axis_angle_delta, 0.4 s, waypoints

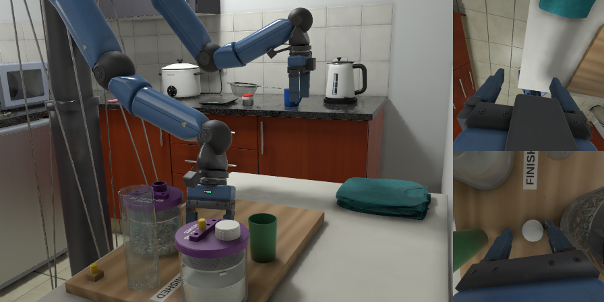R 579 -355 45, 7 -33 -94, -98 -19 0, 68. L 596 229 279, 0 0 -100, 0 -100 0, 94. Base. Camera 996 -1082 456, -44 87 -25, 90 44 -4

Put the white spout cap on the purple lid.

right position: 0.0 0.0 0.0; rotation: -0.96 -0.28 -0.08 0.3; gripper: 2.8
left position: 0.0 0.0 0.0
base: 0.0 0.0 0.0
